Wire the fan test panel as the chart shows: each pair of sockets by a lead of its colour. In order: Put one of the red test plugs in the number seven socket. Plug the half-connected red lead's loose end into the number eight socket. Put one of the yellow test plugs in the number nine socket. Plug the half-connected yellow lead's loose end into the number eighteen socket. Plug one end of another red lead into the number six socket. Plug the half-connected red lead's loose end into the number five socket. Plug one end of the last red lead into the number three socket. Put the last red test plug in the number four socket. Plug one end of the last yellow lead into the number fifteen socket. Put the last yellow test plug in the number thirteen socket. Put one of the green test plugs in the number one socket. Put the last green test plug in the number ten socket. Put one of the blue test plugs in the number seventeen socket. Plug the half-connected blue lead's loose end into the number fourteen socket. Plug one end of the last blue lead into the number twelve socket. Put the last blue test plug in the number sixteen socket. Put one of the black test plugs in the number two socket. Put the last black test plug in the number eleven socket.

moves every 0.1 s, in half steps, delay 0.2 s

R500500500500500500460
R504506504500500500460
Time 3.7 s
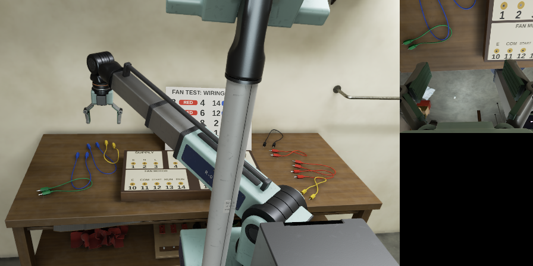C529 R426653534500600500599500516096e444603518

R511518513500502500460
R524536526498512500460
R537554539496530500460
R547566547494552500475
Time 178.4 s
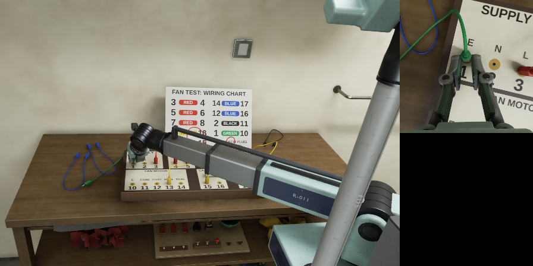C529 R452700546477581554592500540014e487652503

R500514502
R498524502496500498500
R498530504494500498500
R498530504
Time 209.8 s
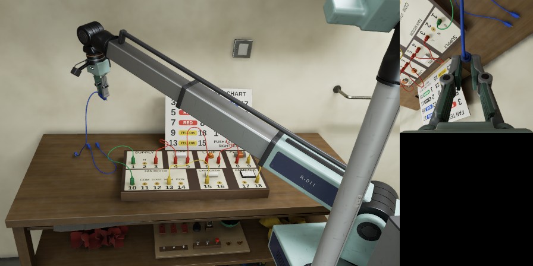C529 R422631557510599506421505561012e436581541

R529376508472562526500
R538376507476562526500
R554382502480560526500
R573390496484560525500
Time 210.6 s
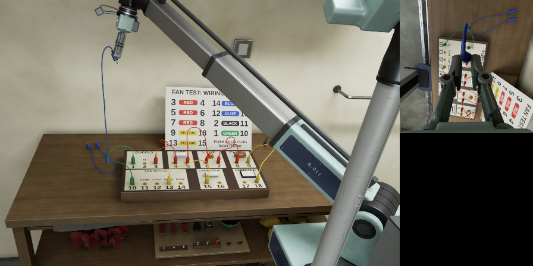C529 R437592557474595481476513596012e469549554

R658468476495560512500
R662474483495560510500
R663476497494560506500
R658480510494560504500
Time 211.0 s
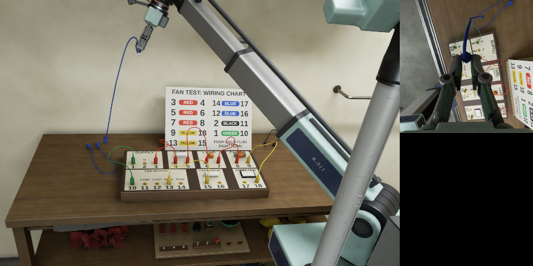C529 R460584553460591488508516598012e499544545

R652482526492562501500
R647486538492562499500
R641490547490562497500
R636496553488562497500
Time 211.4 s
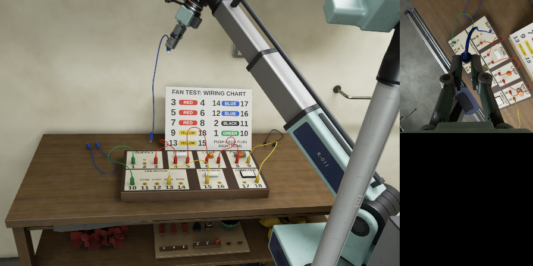C529 R487580554455589500540520589012e526543539

R632500553486564497500
R633504549484564497500
R633508539484564497500
R634510531482564499500
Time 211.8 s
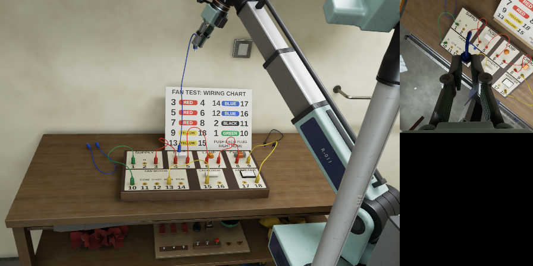C529 R509579562458590510569525568012e546542540

R637510523484564501500
R639510519484564503500
R641512519486564505500
R643514523485564507500
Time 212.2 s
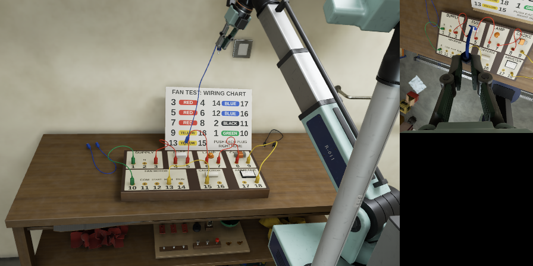C529 R529580567462591515587529540012e563543542

R644514533487564507500
R647514542489562507500
R651514550493562508500
R654516556495560508500
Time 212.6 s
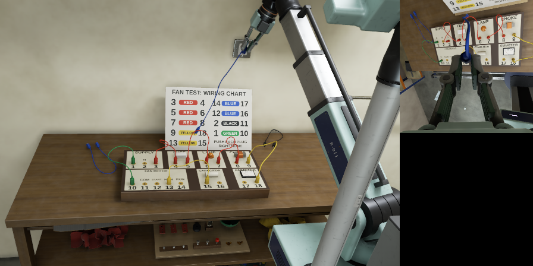C529 R555582572466592520594535499012e582545542

R658516561495556508500
R662516559497552508500
R664514553497548508500
R663512545500544506500
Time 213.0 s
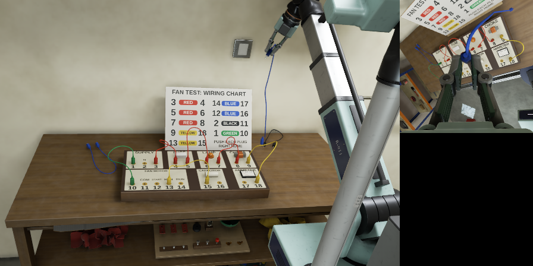C529 R580585580470591528586539467012e602548546

R658508537500538506500
R654508530500532504500
R645508523500526504500
R635514519500522504500
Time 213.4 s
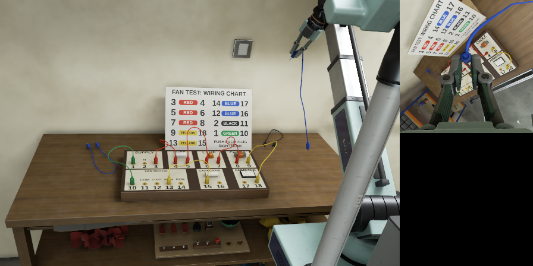C529 R607587588473590534573542446012e623550549

R615542513498518502500
R594578509498512502500
R562618503498508502500
R532644497498504502500
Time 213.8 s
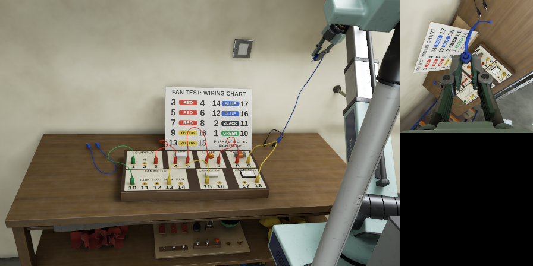C529 R627588592475590537564543437012e641553551

R503656488498502500500
R479656482498500494500
R456650472499500486500
R441640461502500480500
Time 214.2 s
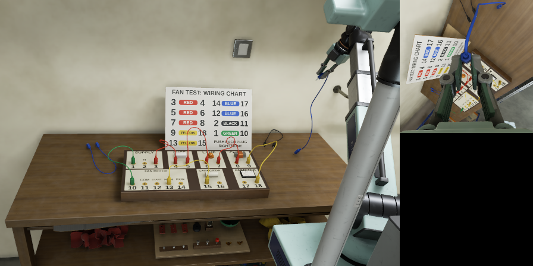C529 R637610592476590536561543433012e648572550

R424626448502502472500
R415612435503502468500
R402596420503504466500
R395582409503504464500
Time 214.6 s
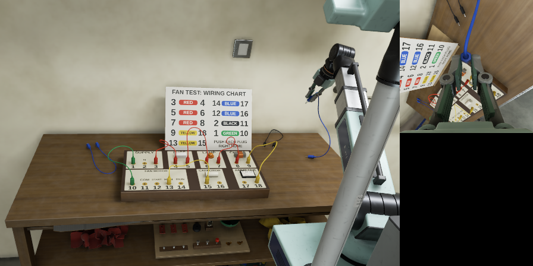C529 R629634587485592537564537433012e636592543

R389570401505506464500
R388562397505506466500
R386558397503506466500
R391552403503506468500
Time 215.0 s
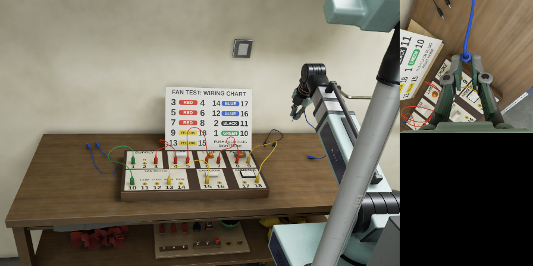C529 R612649573504592538569525432012e613606528

R421538430502504478500
hold
hold
hold
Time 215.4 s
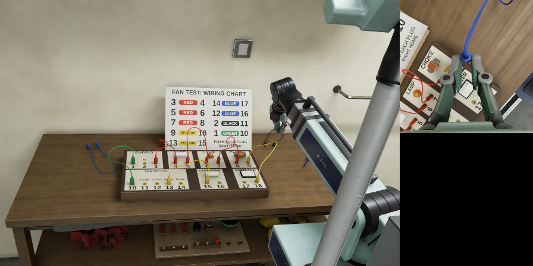C529 R594658557523589540570514430012e591615513

hold
R462518467501504490500
R425538434502506478500
R395558407504508472500
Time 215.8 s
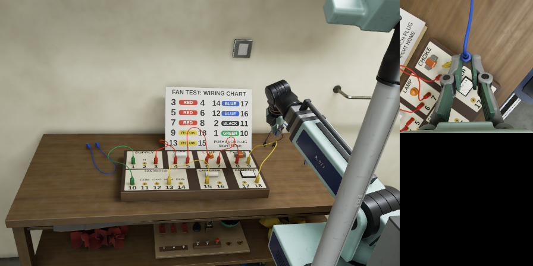C529 R593659555524589540570513430012e590616511

R387568401504508472500
R395580405502508478500
R403594412501506484500
R421610432
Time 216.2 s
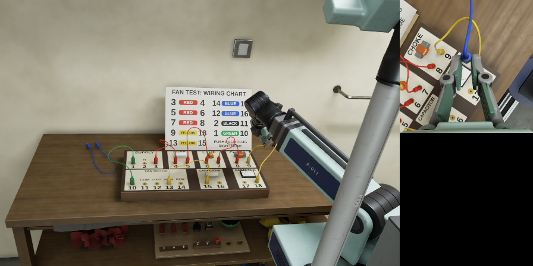C529 R579667543537584541569505428012e573624501

R442618449498502496500
R464600471
R479574484
R491542491
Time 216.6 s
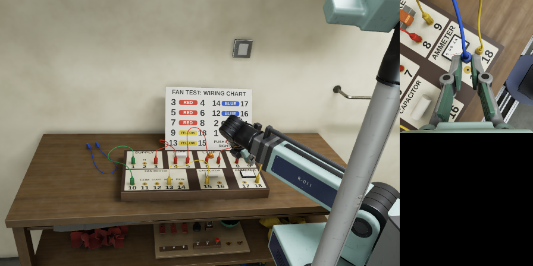C529 R565683531544580540567501426012e558639491

hold
hold
hold
hold
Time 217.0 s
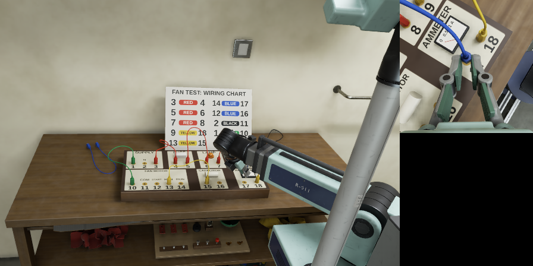C529 R562693529544580540567500425012e556647490

R500508500
R498516500
R498522500
R498524500
R500522500
